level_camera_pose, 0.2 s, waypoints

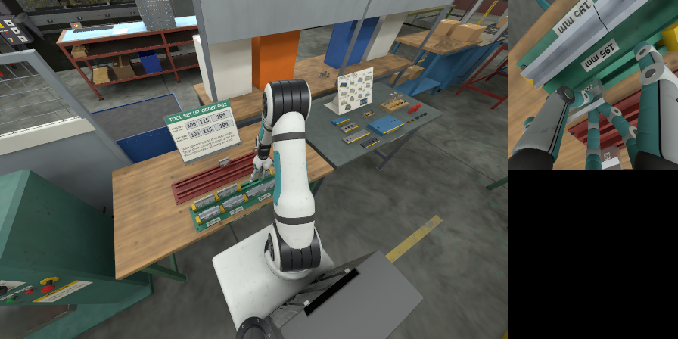R 46 807 602, -1 100 1, -47 -1 88, 12, tips 0 -14 145, 90 -29 145, 8 11 145, -7 11 145, -100 -33 140. Camera 877, 0 79 61, 100 0 0
R512702400499600501453499588012t500500500i500500500m500500500r500500500l500500500

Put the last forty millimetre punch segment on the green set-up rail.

R512699401499600501453499588014t500499500m500501500r499501500
